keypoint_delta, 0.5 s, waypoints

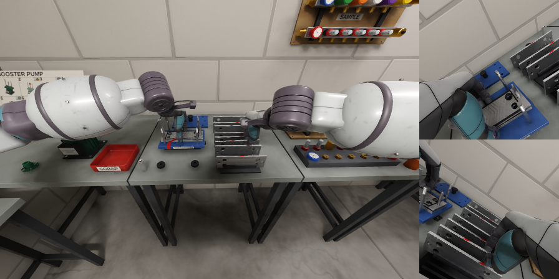R 158 337 440, 0 99 17, -2 -17 99, 0, tips 21 47 153, 29 66 155, 6 68 154. L -124 353 504, 2 100 1, 1 1 -100, 53, tips 21 -20 153, 30 -93 154, 5 -93 155. Base. Head -1 37. Camera 1230, 0 61 79, 100 0 0

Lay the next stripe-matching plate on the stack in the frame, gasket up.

R500493500500502495500500504t501513496i500490496m500498499 L500500500500500515500500485t500487498i500508499m500506499 B500500500 E500500
